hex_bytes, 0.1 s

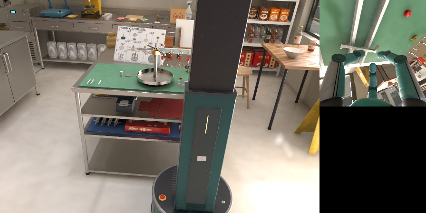R 300 666 1637, 16 88 44, 20 -46 86, 33, tips 0 -31 153, 19 11 153, -19 11 153. Base. Camera 1558, 2 49 87, 100 -4 0

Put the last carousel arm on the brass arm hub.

7E77E9800858793A37D2B8007E6800800800800800800800800800800
